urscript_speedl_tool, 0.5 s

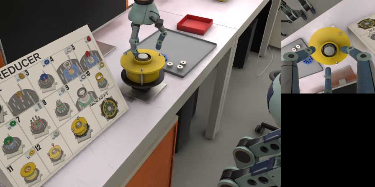R 9 482 875, 0 100 1, -100 0 2, 77, tips 0 -47 147, 40 23 147, -40 23 146. Base. Camera 657, 0 61 79, 100 0 0

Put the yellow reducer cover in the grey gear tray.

speedl(in_tool([0.007, 0.004, 0.067, 0.00, 0.00, 0.03]), a=5)
rq_move(116)
set_thumb([0.000, 0.000, 0.000])
set_index([0.000, 0.000, 0.000])
set_middle([0.000, 0.000, 0.000])
set_base([0.000, 0.000, 0.000])
